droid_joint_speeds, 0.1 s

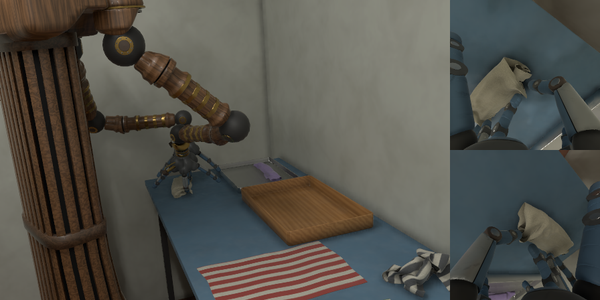R joints 27 50 -113 104 32 -66 40, 490 127 37, 21 28 -94, 56 75 35, 26, tips 0 -23 179, 146 0 158, 0 23 178, -144 0 159. L joints 64 40 -99 99 39 -91 -89, 586 249 34, 0 0 -100, 60 80 0, 26, tips 0 23 178, 145 0 158, 0 -22 178, -145 0 158. Torso joints 513. Base. Camera -579 -1548 725, 59 76 -26, 77 -63 -8

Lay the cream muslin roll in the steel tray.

[0.00, 0.00, 0.00, 0.00, 0.00, 0.00, 0.00, 0.88, 0.000, 0.000, 0.000, 0.000, 0.000, 0.000, 0.000, 0.000, 0.000, 0.000, 0.000, 0.000, 0.00, 0.00, 0.00, 0.00, 0.00, 0.00, 0.00, 0.88, 0.000, 0.000, 0.000, 0.000, 0.000, 0.000, 0.000, 0.000, 0.000, 0.000, 0.000, 0.000, 0.000, 0.000, 0.000, 0.00]
